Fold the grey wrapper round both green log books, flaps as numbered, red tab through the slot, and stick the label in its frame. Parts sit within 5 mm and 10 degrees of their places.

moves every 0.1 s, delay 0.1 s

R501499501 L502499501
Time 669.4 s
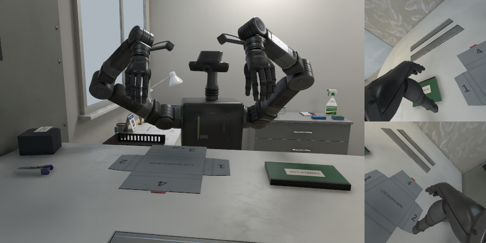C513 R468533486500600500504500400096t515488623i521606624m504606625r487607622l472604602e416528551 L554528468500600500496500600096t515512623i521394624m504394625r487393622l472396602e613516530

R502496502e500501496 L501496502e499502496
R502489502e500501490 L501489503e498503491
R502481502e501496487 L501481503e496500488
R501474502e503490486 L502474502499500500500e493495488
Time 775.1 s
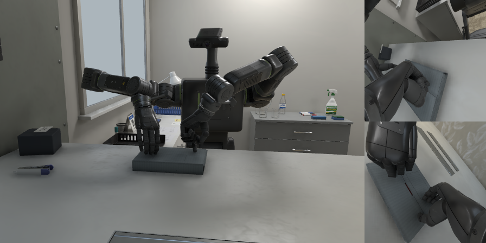C513 R475576482499600502535502407038t515520624i520572625m504573625r488575622l473576609e406523556 L511577484496595470572483433000t521456580i517452625m506457574r490460567l478462560e590505520

R500502502501500500500i501499500
Ri501500500
hold
hold
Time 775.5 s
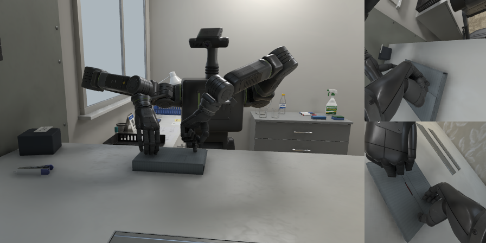C513 R474576482499600504535504407038t515520624i521573625m504573625r488575622l473576609e407523555 L511577484496595470572483433000t521456580i517452625m506457574r490460567l478462560e590505520

hold
R502496501e502493500 L500499503
R501487501e502492501 L500491503
R501471501e503489502 L500476503i498484503
R501458502i500501500 L501462502i499495501
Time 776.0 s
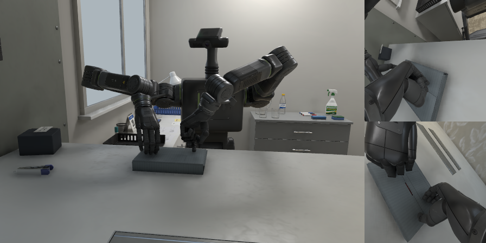C513 R474574482498600504535505407038t515520624i521573625m504573625r488575622l473576609e407521555 L511576484496596471572483433000t521456580i516444627m506457574r490460567l478462560e590505520

R502461502 L502462502i501507498
R502473502 L502474502i501509498
R502487501 L502487501i501509498
hold
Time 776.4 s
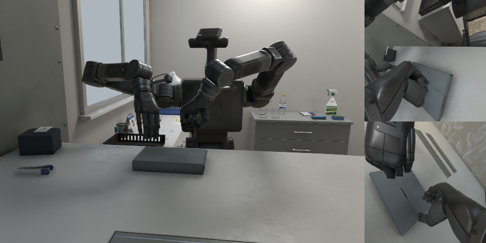C513 R474561483498600504535504407039t515520624i521573625m504573625r488575622l473576609e408517556 L511564485496596471572483433000t521456580i517449626m506457574r490460567l478462560e590500523

hold
hold
hold
hold
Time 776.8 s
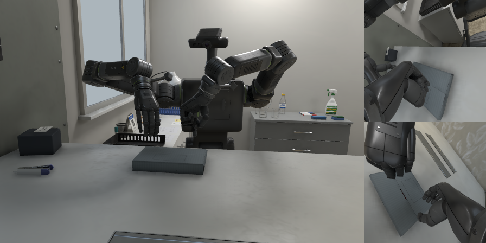C513 R474560482498600504535505407039t515520624i521574625m504573625r488575622l473576609e408517556 L511563484496596471572483433000t521456580i517452625m506457574r490460567l478462560e590500523

hold
R502499501 L502499502
hold
R502499501 L501499502
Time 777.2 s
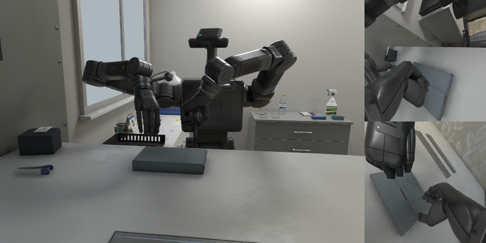C513 R474560483498600504535505407039t515520624i521574625m504573625r488575622l473576609e408517556 L511563485496596471572483433000t521456580i517452625m506457574r490460567l478462560e590500523

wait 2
Rt505502501i500504500m500501501
Rt528515499i501520500m500514503r499504501l500501500
Rt548536486i503541493m500535502r498516501l497508499
Rt546554469i504557477m500558491r496549492l493521495
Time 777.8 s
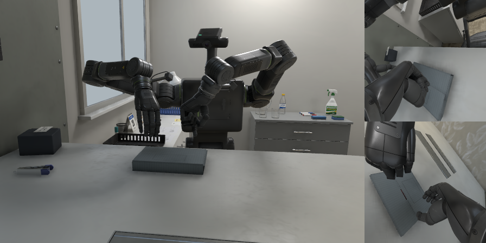C513 R475560483498600504535505407041t525523625i522581626m504577627r488576622l473576609e409517556 L511563485496596471572483433000t521456580i517452625m506457574r490460567l478462560e590499523

Rt519562457i504546474m500562475r496561478l490537483
Rt493550463i502523484r497540482l491536479
Rt486529478i501508492r499521484
Rt491510493i499498502m501503497
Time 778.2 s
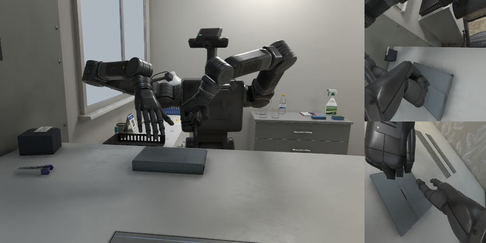C513 R475560482498600504535505407037t568592582i526640601m504648608r483636606l462614595e409517556 L511563485496596471572483433000t521456580i517452625m506457574r490460567l478462560e590499523

Rt497493506i494477518m500478515r500496503
Rt494478513i491448526m500432520r502455520l502478514
Rt483465512i493425517m501402487r505411503l510437512
Rt471457501i498436504m502423457r506413463l516423482
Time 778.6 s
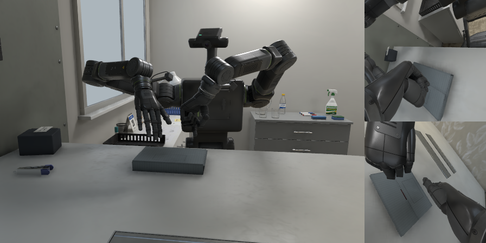C513 R475560482498600504535505407009t556593583i520614621m504621622r483627612l461616592e409517556 L511563485496596471572483433000t521456580i517452625m506457574r490460567l478462560e590499523

Rt473464494i500462497m502465457r505450447l513447458
Ri501486497m501493480r502487464l509482463
Rt490489498m500498493
Rt497498498i501496499m500499495l501500495
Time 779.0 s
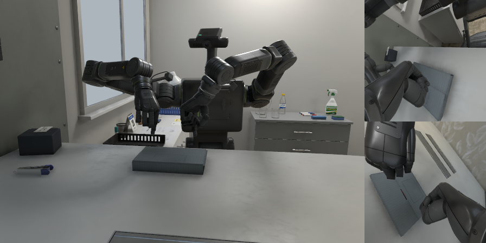C513 R475560483498600504535505407000t527547584i517552626m506544580r490541569l477539564e409517556 L511563485496596471572483433000t521456580i517452625m506457574r490460567l478462560e590499523

Rt499499498r500500499 L502499501500498501500
R500500501499501499500t499500498 L503499500501495502500
R497501501498503498500 L505500498502488505500
R494502501497506497500t498500499 L506501495504479508500
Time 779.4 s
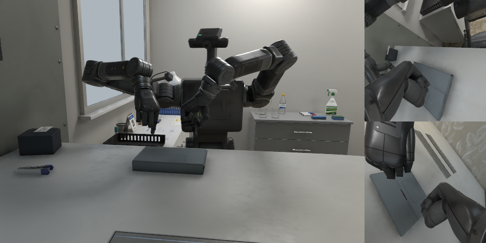C513 R475560482499600504535504406000t523544581i518548625m506543575r490540566l478539559e408517556 L511563485496596471574484435000t521456580i517452625m506457574r490460567l478462560e591499524

R492502501496508496500 L508502494506472510500
R491502501495508495500 L509501493507468512500
R490503501495508495500 L510501493506467512500
R490503501495508495500 L510502493506467512500
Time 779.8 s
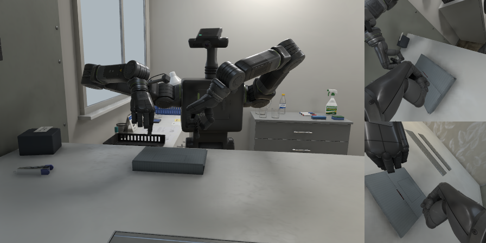C513 R472562482504600499527498404000t521544580i518548625m506543575r490540566l478539559e406521560 L513564482493597476592497462000t521456580i517452625m506457574r490460567l478462560e600498525

R490504500495509495500 L509502493506468512500
R490503500495508495500 L509502493506468512500
R490503500495508495500 L509501493506468512500
R490503501495508495500 L510502493506468512500
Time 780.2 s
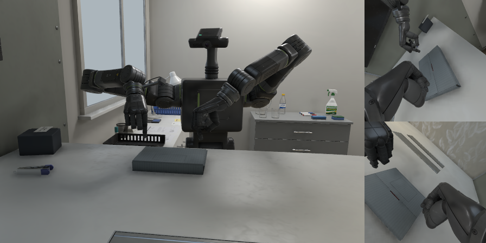C513 R468563481511599492515490402000t521544580i518548625m506543575r490540566l478539559e402527564 L516565479487597480599514505000t521456580i517452625m506457574r490460567l478462560e606493530

R491504501495509495500 L510502493506468512500
R491504501495509495500 L510502493506468512500
R491504500495508495500 L509502493506468511500
R490503500495508495500 L509502493506468511500
